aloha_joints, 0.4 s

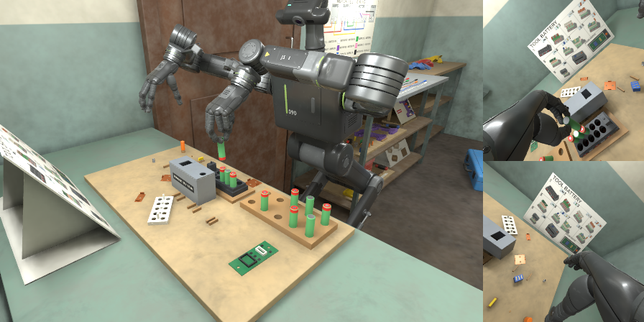R joints 122 64 -85 117 -99 86 -128, 488 -270 210, 0 0 -100, 100 0 0, 96, tips 15 -12 123, 21 106 124, 4 106 125, -13 107 122, -28 104 102. L joints 120 25 -88 112 74 -88 81, 483 18 178, 0 0 -100, -100 10 0, 9, tips 15 -36 124, 24 -62 126, 6 -56 124, -11 -43 56, -22 -42 51. Torso joints 175. Base. Camera 952 608 468, -61 -67 -43, -74 68 -1
[2.092, 0.439, -1.530, 1.949, 1.292, -1.532, 1.422, 0.09, 0.015, -0.036, 0.124, 0.024, -0.062, 0.126, 0.006, -0.056, 0.124, -0.011, -0.043, 0.056, -0.022, -0.042, 0.051, 2.135, 1.123, -1.478, 2.037, -1.732, 1.498, -2.228, 1.00, 0.015, -0.012, 0.123, 0.021, 0.106, 0.124, 0.004, 0.106, 0.125, -0.013, 0.107, 0.122, -0.028, 0.104, 0.102, 0.175, 0.000, 0.000, 0.000]

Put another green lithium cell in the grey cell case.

[2.011, 0.395, -1.595, 1.967, 1.187, -1.468, 1.477, 0.00, 0.017, -0.045, 0.121, 0.022, -0.054, 0.123, 0.005, -0.055, 0.123, -0.011, -0.043, 0.055, -0.022, -0.041, 0.051, 2.133, 1.123, -1.479, 2.037, -1.733, 1.496, -2.227, 1.00, 0.015, -0.012, 0.123, 0.021, 0.106, 0.124, 0.004, 0.106, 0.125, -0.013, 0.107, 0.122, -0.028, 0.104, 0.102, 0.176, 0.000, 0.000, 0.000]
